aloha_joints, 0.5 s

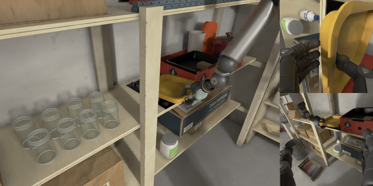R joints 45 45 -18 115 -65 31 165, 484 -59 1259, -2 99 -17, 99 -1 -13, 126, tips 0 -75 145, 23 74 147, 0 74 147, -23 74 147. L joints 142 9 137 137 14 -35 8, 423 547 1048, 50 46 -73, 53 50 68, 18, tips 0 16 142, 23 -20 146, 0 -19 145, -23 -19 145. Torso joints 785. Camera -403 717 1568, 85 8 -52, 8 -100 -1
[2.477, 0.159, 2.399, 2.383, 0.250, -0.605, 0.133, 0.14, 0.000, 0.016, 0.142, 0.023, -0.020, 0.146, 0.000, -0.019, 0.145, -0.023, -0.019, 0.145, 0.789, 0.787, -0.317, 2.001, -1.129, 0.542, 2.880, 1.00, 0.000, -0.075, 0.145, 0.023, 0.074, 0.147, 0.000, 0.074, 0.147, -0.023, 0.074, 0.147, 0.785]

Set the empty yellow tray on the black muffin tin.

[2.334, 0.050, 2.332, 2.244, 0.341, -0.509, 0.293, 0.23, 0.000, 0.024, 0.145, 0.023, -0.022, 0.146, 0.000, -0.022, 0.146, -0.023, -0.022, 0.146, 0.786, 0.787, -0.317, 2.001, -1.128, 0.542, 2.877, 1.00, 0.000, -0.075, 0.145, 0.023, 0.074, 0.147, 0.000, 0.074, 0.147, -0.023, 0.074, 0.147, 0.786]
